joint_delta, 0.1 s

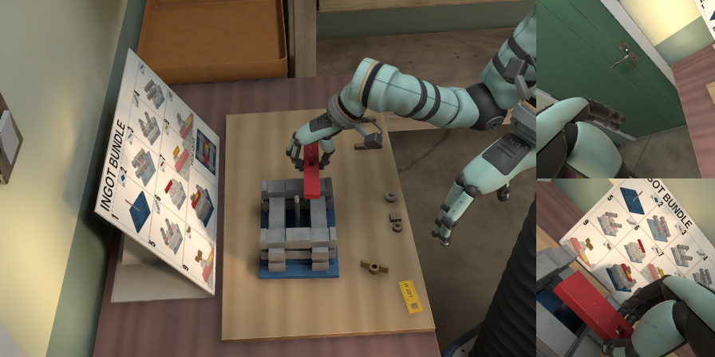R joints 12 13 16 114 31 -111 58, 442 -399 159, 2 -2 -100, 82 -58 3, 23, tips 13 21 104, 18 56 105, 4 57 105. L joints 120 35 -94 99 105 -85 118, 469 -36 403, 0 0 -100, -100 0 0, 81, tips 13 10 103, 18 -89 104, 3 -90 105. Torso joints 351. Base. Camera 885 228 962, -33 -59 -74, -84 54 -5

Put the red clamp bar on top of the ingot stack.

R558504468438483512516485t502520494i499487496m499494498 L500500500502499500502500 B500500500
